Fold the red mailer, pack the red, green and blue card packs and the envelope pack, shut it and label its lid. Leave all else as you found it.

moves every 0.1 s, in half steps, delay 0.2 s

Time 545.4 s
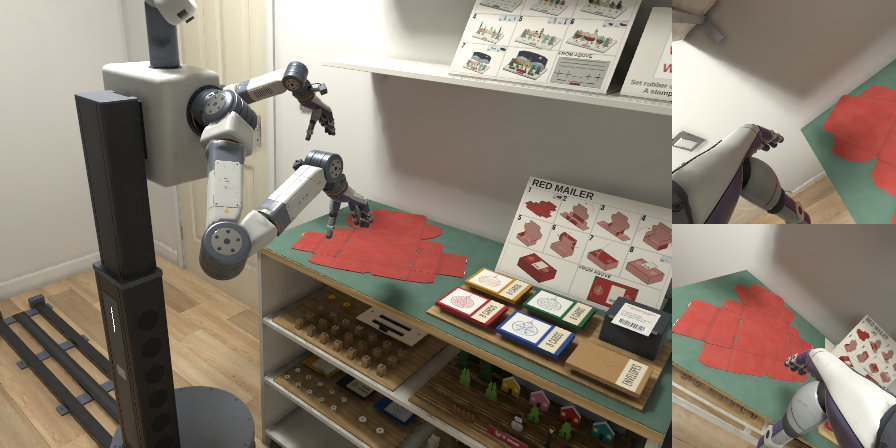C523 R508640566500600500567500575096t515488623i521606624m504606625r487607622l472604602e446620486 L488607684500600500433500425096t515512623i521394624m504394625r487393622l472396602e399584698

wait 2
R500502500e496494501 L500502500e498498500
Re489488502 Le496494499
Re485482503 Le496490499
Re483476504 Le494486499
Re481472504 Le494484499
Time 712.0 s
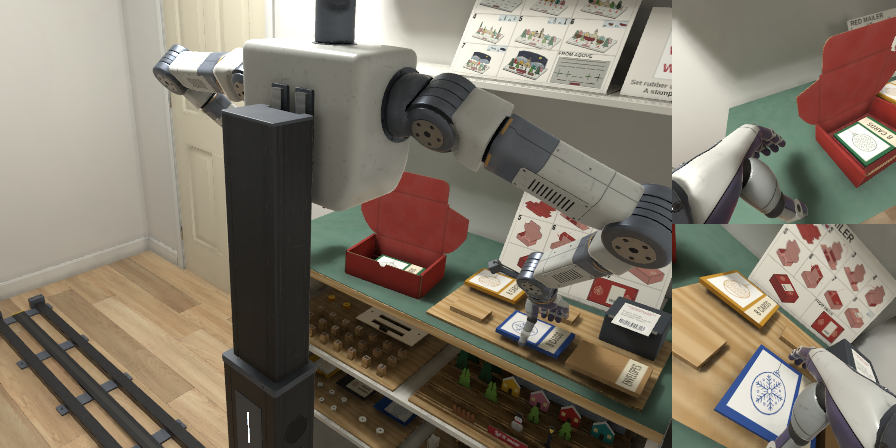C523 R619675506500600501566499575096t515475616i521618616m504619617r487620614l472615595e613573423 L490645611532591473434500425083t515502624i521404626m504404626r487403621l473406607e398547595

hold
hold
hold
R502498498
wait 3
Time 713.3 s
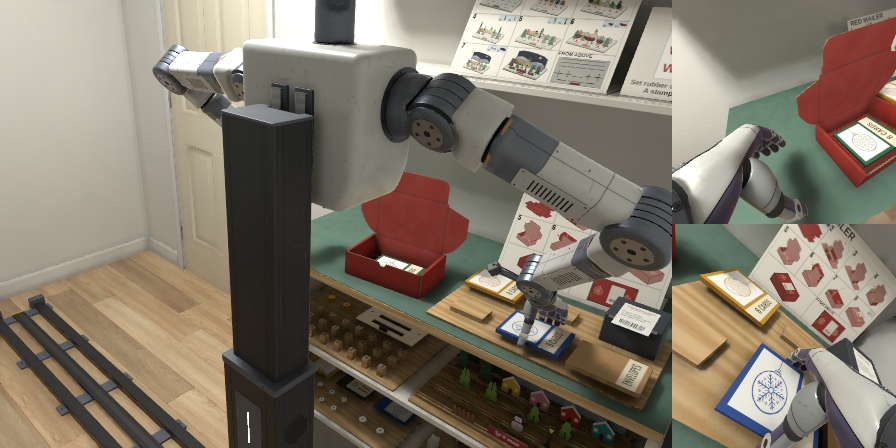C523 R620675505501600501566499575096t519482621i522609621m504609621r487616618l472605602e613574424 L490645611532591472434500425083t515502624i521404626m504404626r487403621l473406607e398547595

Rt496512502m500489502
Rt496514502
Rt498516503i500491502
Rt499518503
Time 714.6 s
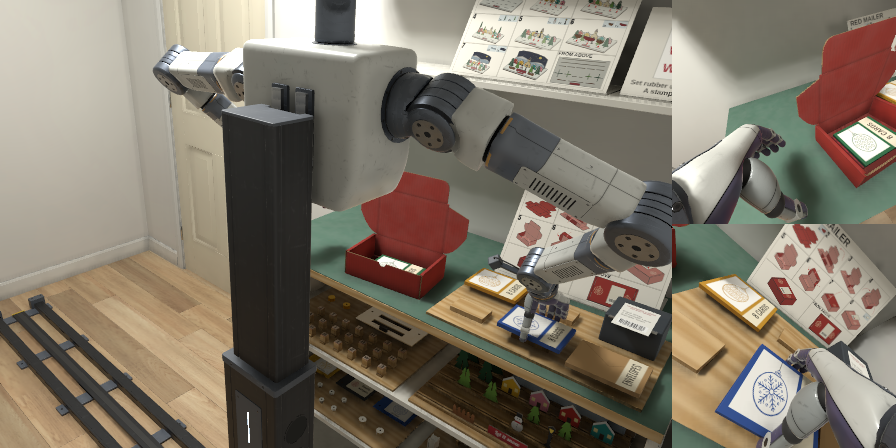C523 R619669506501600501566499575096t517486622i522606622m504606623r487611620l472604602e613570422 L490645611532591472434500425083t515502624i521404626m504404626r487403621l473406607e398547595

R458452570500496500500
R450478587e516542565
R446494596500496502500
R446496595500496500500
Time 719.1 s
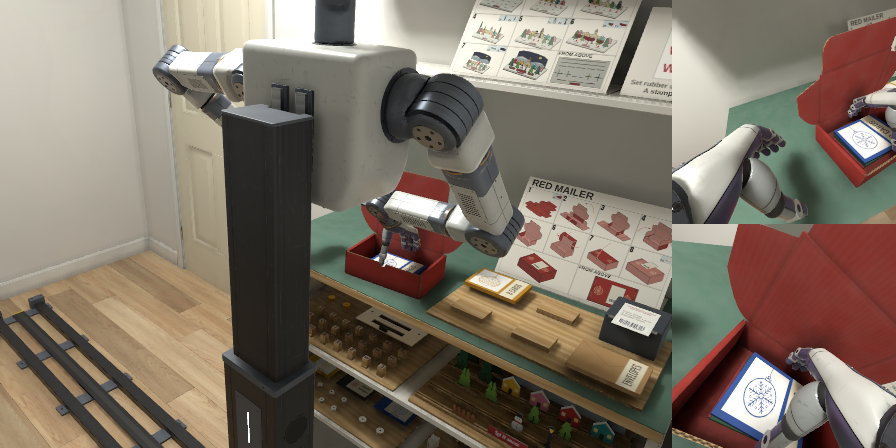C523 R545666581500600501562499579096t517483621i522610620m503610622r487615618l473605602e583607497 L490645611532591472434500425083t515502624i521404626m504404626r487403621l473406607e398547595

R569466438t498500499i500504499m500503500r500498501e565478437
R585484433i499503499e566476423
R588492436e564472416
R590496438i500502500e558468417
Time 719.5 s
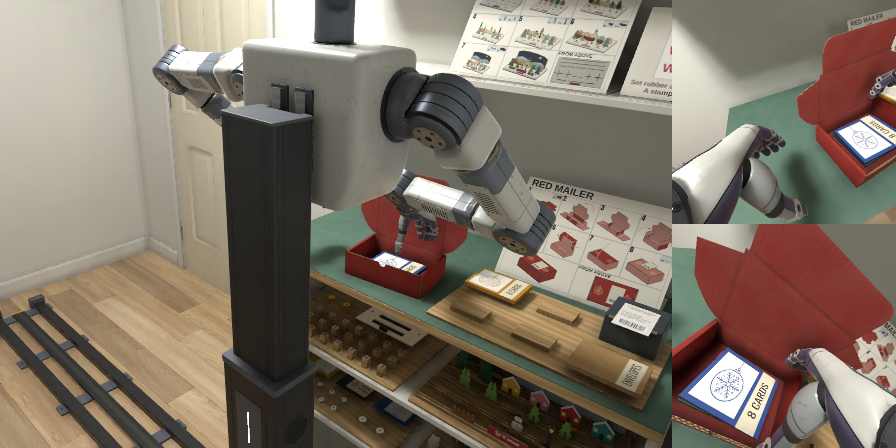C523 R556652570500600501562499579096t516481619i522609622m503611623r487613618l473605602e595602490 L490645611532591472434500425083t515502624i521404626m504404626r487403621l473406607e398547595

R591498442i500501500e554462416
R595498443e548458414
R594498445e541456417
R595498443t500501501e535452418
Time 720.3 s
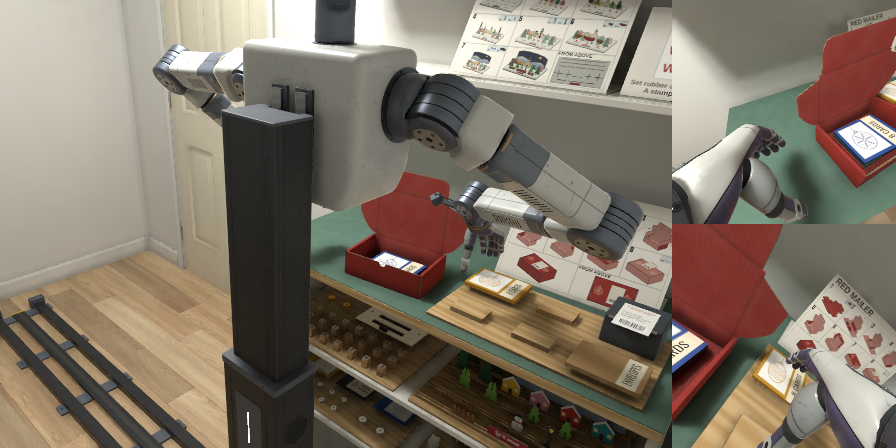C523 R594651546500600501562499579096t515482620i521611621m503611623r487612619l472606601e615586455 L490645611532591472434500425083t515502624i521404626m504404626r487403621l473406607e398547595

R568500415500502500500e501446412
R567500412500502500500e496442415
R566500414500502500500e493440423
R567500412500502500500e489438428
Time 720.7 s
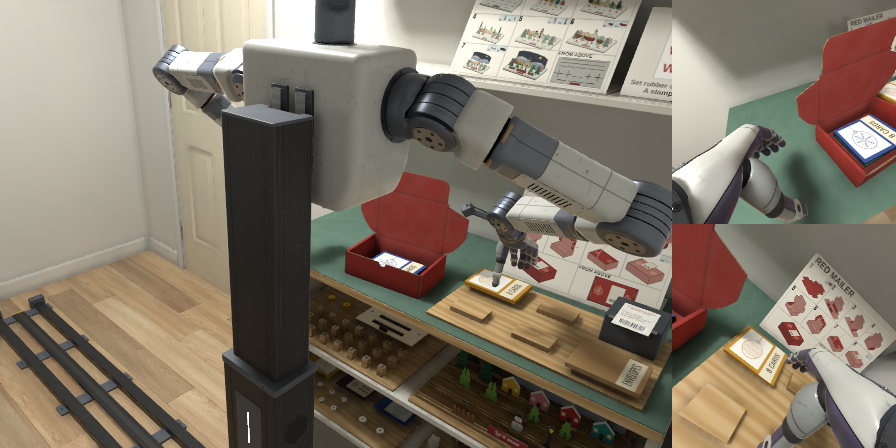C523 R609651529500600501563499578096t515482620i521611621m503611623r487612619l472608600e618575437 L490645611532591472434500425083t515502624i521404626m504404626r487403621l473406607e398547595

R569500413500502500500
R569500413500502500500
R567500412500502500500
R567500412500502500500
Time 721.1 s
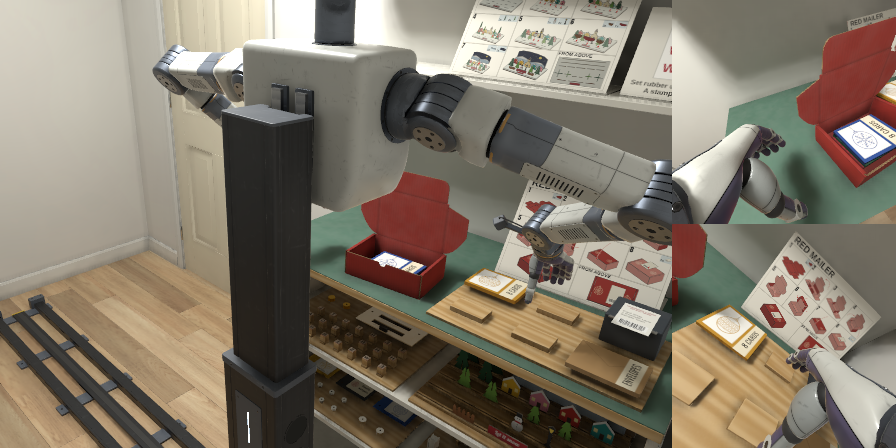C523 R622651511500600501564499577096t515482620i521611621m503611623r487612619l472608600e616563421 L490645611532591472434500425083t515502624i521404626m504404626r487403621l473406607e398547595

R569500413500504500500
R568500415
R566500414
R567500412500502500500
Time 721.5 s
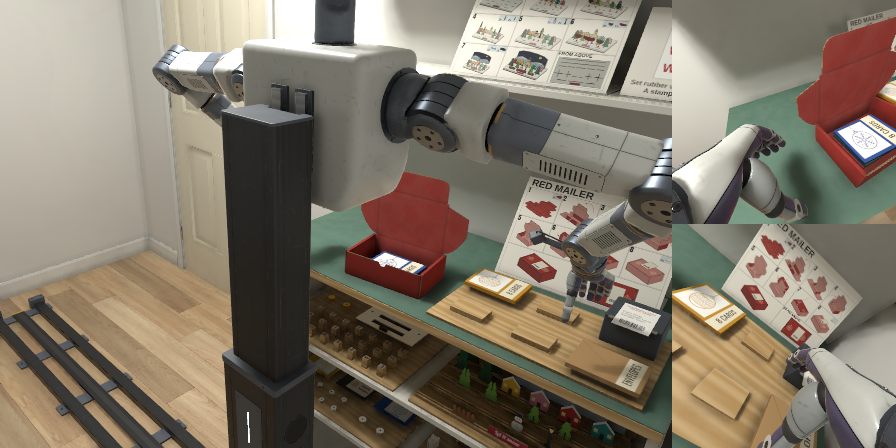C523 R636651493500600501565499576096t515482620i521611621m503611623r487612619l472608600e611552411 L490645611532591472434500425083t515502624i521404626m504404626r487403621l473406607e398547595

R563500418
R540498448
R517498481
hold
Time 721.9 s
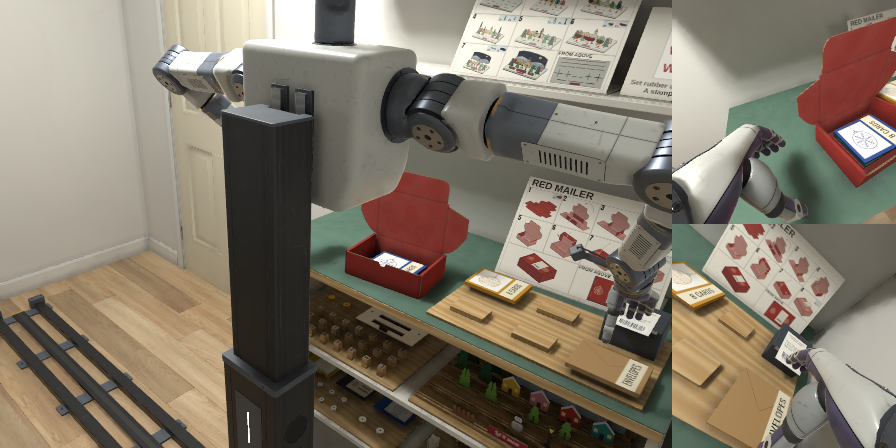C523 R649651477500600501566499575096t515482620i521611621m503611623r487612619l472608600e608545406 L490645611532591472434500425083t515502624i521404626m504404626r487403621l473406607e398547595

hold
hold
hold
hold
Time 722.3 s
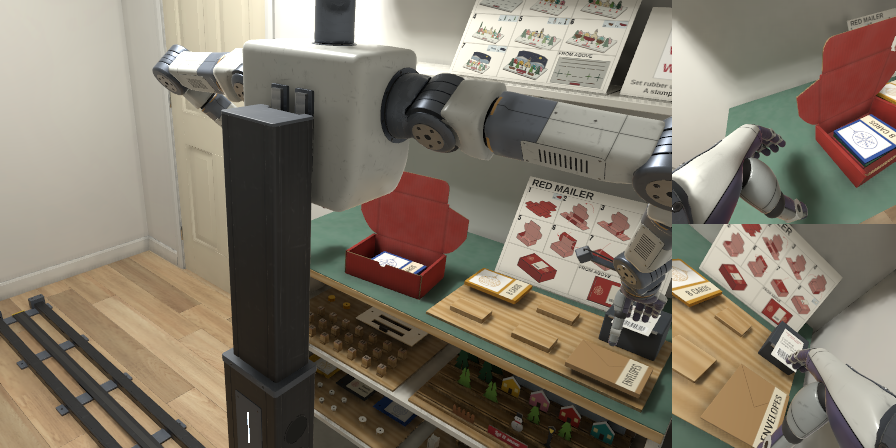C523 R650651476500600501566499575096t515482620i521611621m503611623r487612619l472608600e608544406 L490645611532591472434500425083t515502624i521404626m504404626r487403621l473406607e398547595

R496538501t500494496i500507495m501508495r500507495l500508494
R491574502t500493496
R491594502t498494496i500506496
R496590501t500497498
R498580502t500499499
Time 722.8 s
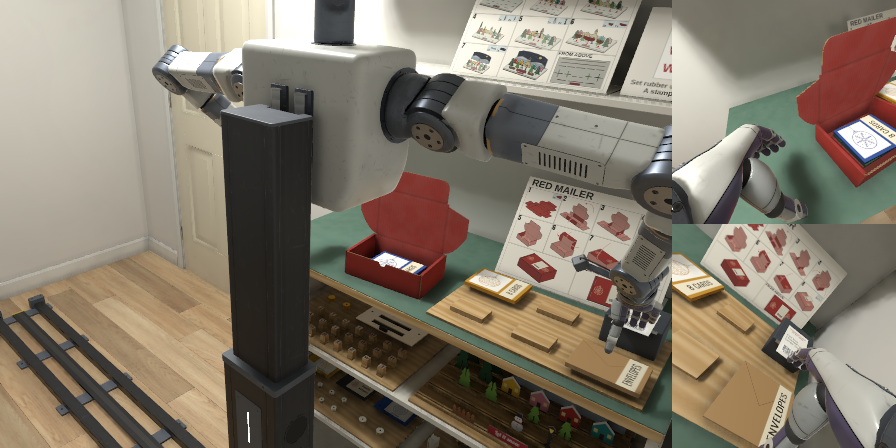C523 R649658476500600501566499575096t515478618i521616618m504617619r487617615l472613596e609549408 L490645611532591473434500425083t515502624i521404626m504404626r487403621l473406607e398547595

R500564500
R500536500
hold
hold
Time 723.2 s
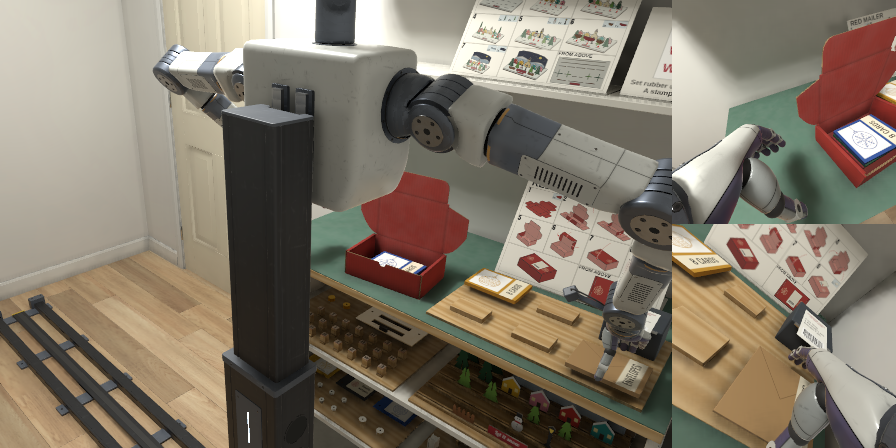C523 R649674476500600501566499575096t515475616i521618617m504619618r487619614l472615594e611561413 L490645611532591472434500425083t515502624i521404626m504404626r487403621l473406607e398547595

hold
Rt503500502i501495503m500492504r500496504l499492506
Rt505510506i501488505m499488503l499493506
Rt505512506i500487504m499488503r500495504l500492506
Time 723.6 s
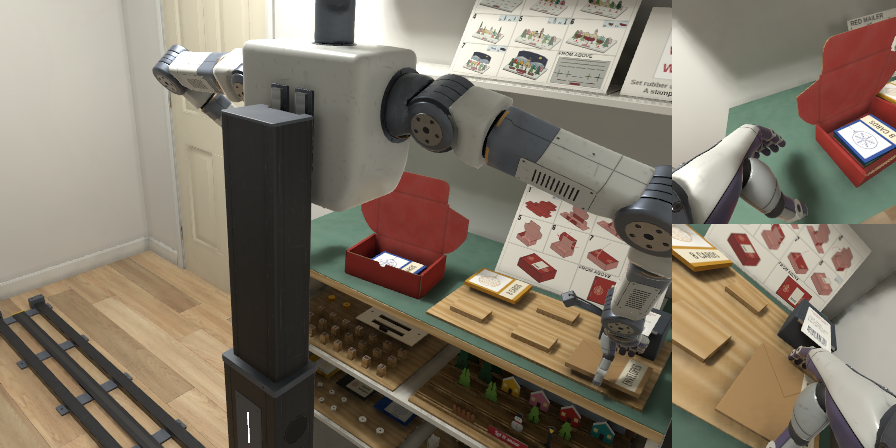C523 R649676476500600501566499575096t515475616i521618617m504619618r487619614l472615594e610563413 L490645611532591472434500425083t515502624i521404626m504404626r487403621l473406607e398547595

Rt500513505i500487504m500489503r500494503l500497502
Rt497509503i500488503m500491503
Rt495507501m501491502
Rt494508501i500489502m500491501
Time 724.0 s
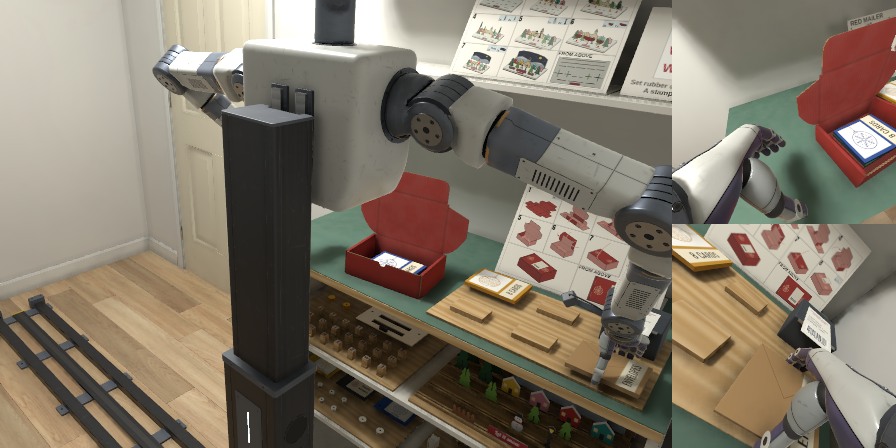C523 R649676476500600501566499575096t519483621i522606621m504607622r487613619l472605602e610563413 L490645611532591472434500425083t515502624i521404626m504404626r487403621l473406607e398547595

Rt495512502m500492501
Rt496512502
Rt498510502i499491502
Rt500508502m500491501
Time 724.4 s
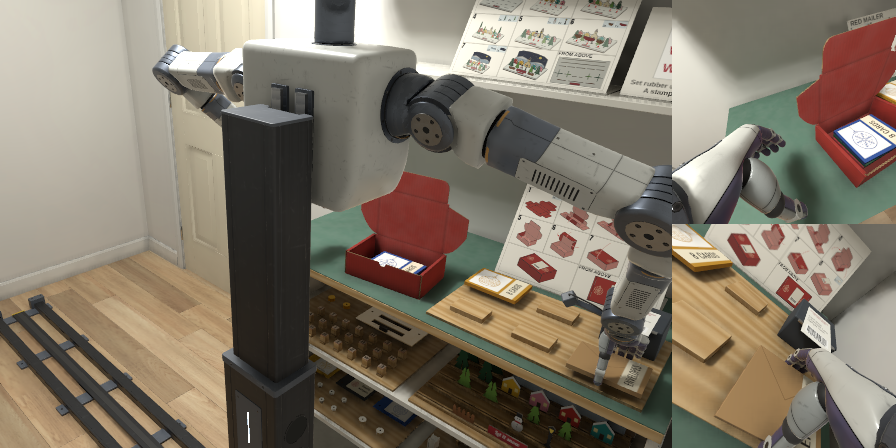C523 R649676476500600501566499575096t515483620i522604622m504605623r487611620l472605602e610563413 L490645611532591472434500425083t515502624i521404626m504404626r487403621l473406607e398547595

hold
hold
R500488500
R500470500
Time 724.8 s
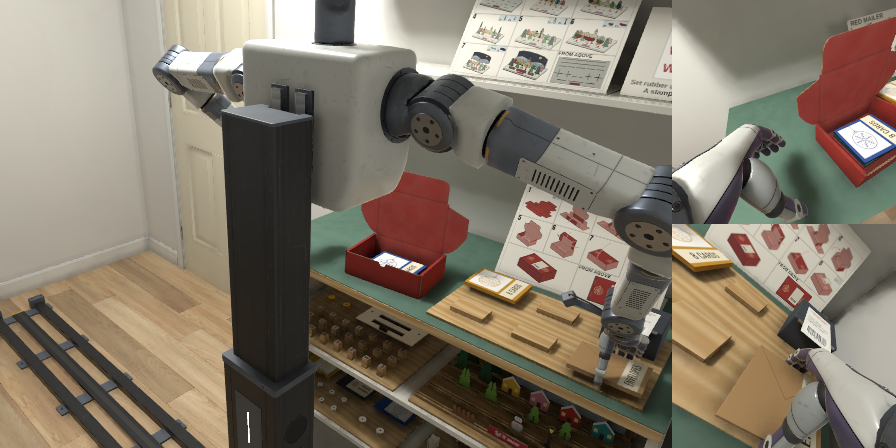C523 R649676476500600501566499575096t515484621i522605622m504605623r487611620l472605602e610563413 L490645611532591472434500425083t515502624i521404626m504404626r487403621l473406607e398547595

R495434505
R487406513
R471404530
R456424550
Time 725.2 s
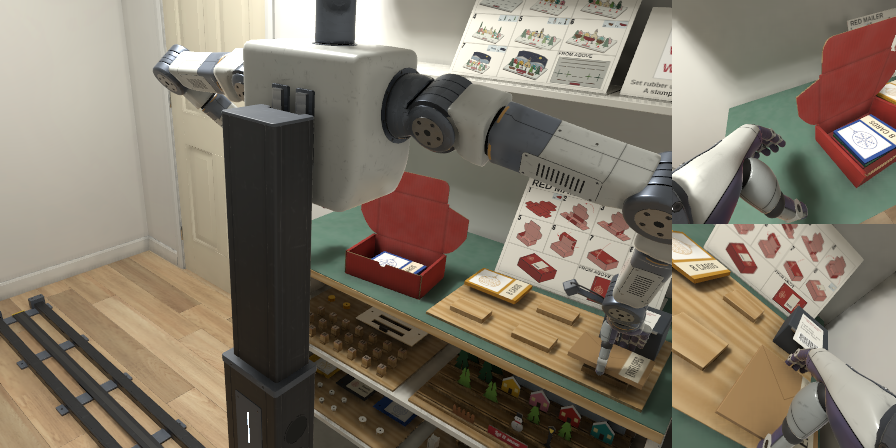C523 R648667477501600501566499575096t515485621i521605622m504605623r487611620l472605602e611557411 L490645611532591472434500425083t515502624i521404626m504404626r487403621l473406607e398547595

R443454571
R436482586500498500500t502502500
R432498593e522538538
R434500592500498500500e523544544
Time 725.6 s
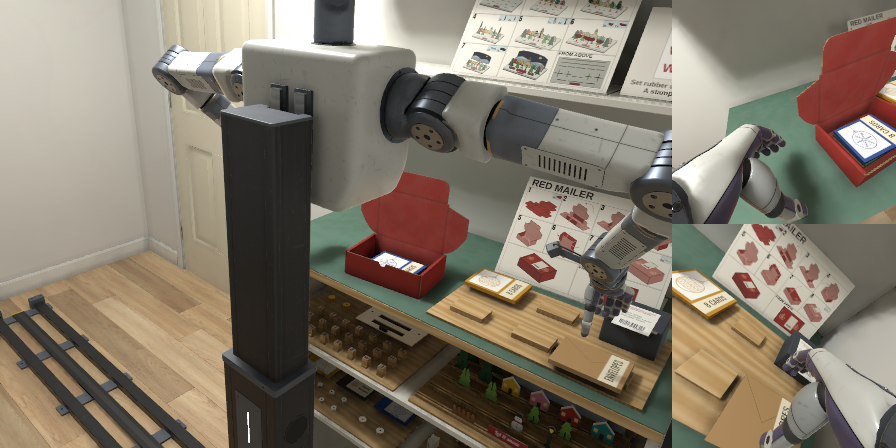C523 R639653488501600501566499575089t514492623i521595624m504597624r487611620l472605602e610549408 L490645611532591473434500425083t515502624i521404626m504404626r487403621l473406607e398547595

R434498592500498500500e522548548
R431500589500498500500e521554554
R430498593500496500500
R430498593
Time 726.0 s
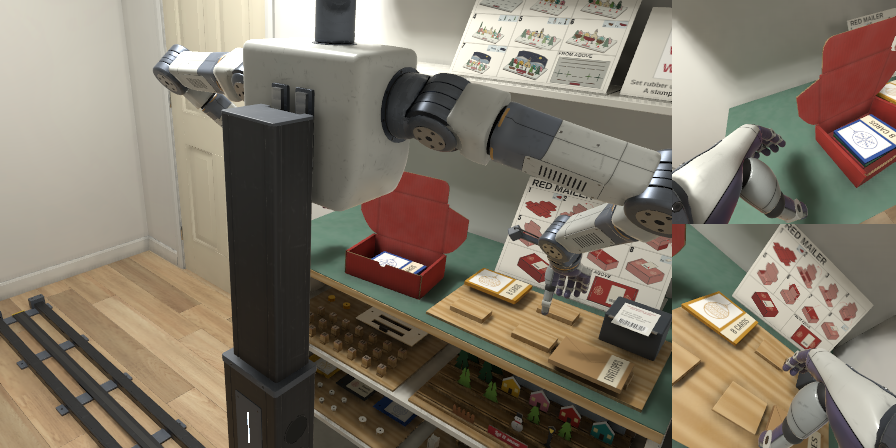C523 R625653507501600501565499576088t516492622i521595624m504596624r487611620l472605602e614558417 L490645611532591472434500425083t515502624i521404626m504404626r487403621l473406607e398547595

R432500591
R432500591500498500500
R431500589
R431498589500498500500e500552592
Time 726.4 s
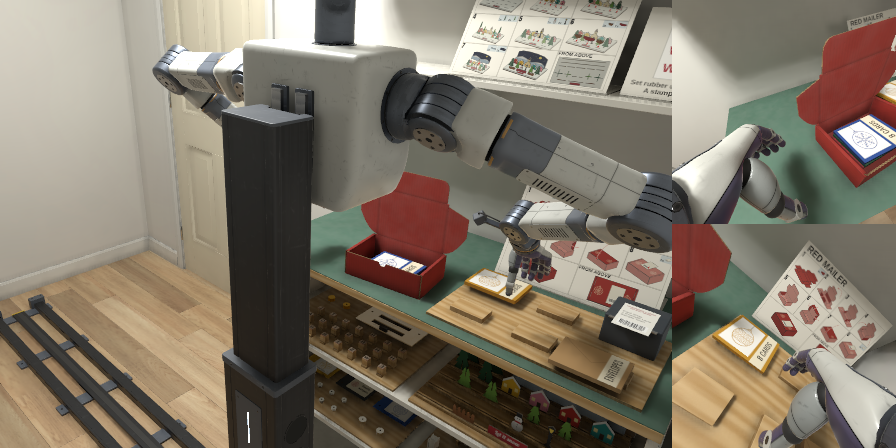C523 R611653525501600501563499577088t516492622i521595624m504596624r487611620l472605602e617570430 L490645611532591472434500425083t515502624i521404626m504404626r487403621l473406607e398547595

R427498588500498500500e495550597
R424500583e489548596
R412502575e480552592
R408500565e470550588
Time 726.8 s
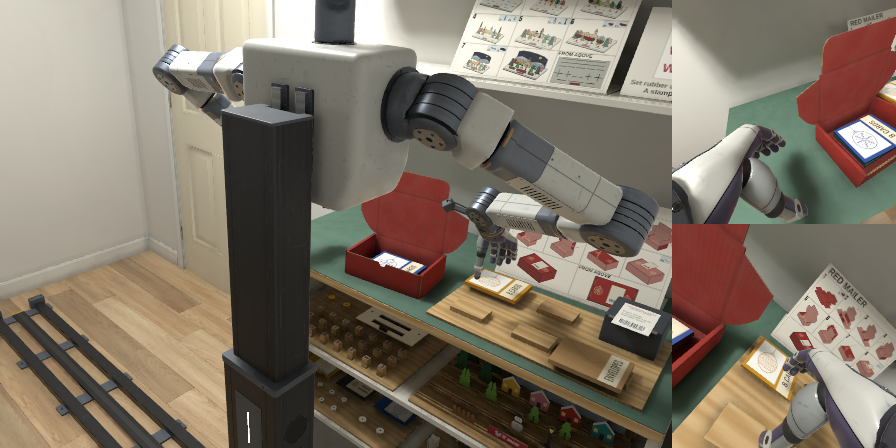C523 R596652543501600500562499578088t516492622i521595624m504596624r487611620l472605602e617581449 L490645611532591473434500425083t515502624i521404626m504404626r487403621l473406607e398547595

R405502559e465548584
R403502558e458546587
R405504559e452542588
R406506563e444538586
